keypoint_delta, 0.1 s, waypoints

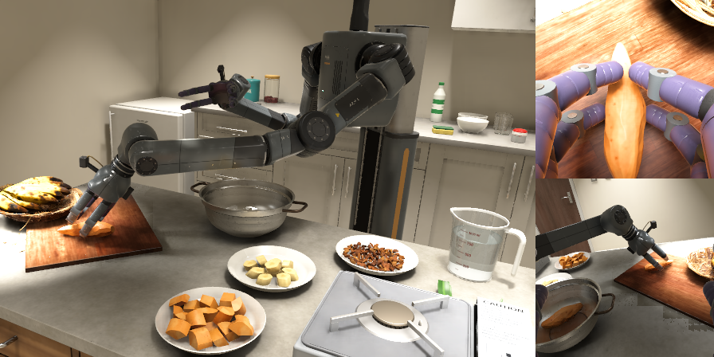R -186 197 1459, -31 7 -95, -94 15 32, 151, tips 22 -87 176, 22 87 176, -22 87 176, -22 -87 176. L -443 466 1037, -59 81 2, 4 0 100, 4, tips 22 12 174, 22 -11 175, -22 -26 176, -22 28 176. Camera 516, 2 30 95, 100 -5 0

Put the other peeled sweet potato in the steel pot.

R500500500 L500480500500500496500500505t500483491i500523487m500530487r500470488
